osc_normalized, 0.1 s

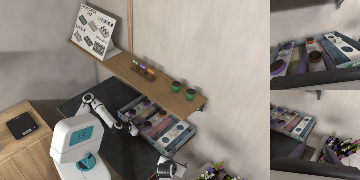R 483 -251 1058, 65 28 -71, 38 -92 0, 77. L 559 111 958, 90 -3 -43, -3 -100 0, 56. Base. Camera -77 -660 2153, 43 61 -66, 82 -57 -1

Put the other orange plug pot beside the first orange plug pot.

[0.000, 0.000, 0.000, 0.000, 0.000, 0.000, -0.20, 0.000, 0.000, -0.006, 0.000, 0.000, 0.000, 0.19, 0.000, 0.000, 0.000]
